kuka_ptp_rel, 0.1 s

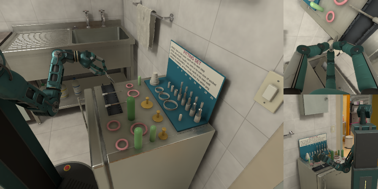R joints -102 22 109 -70 -77 -134, 178 493 121, 58 39 -72, -59 -40 -70, 9, tips 0 -12 151, 12 7 152, -11 6 153. Torso joints 613. Base. Camera 600 -256 588, -19 77 -61, 97 25 2

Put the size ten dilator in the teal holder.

PTP_REL {A1 1.15, A2 0.66, A3 0.29, A4 1.03, A5 -0.17, A6 -0.90}
GRIP(0.0)
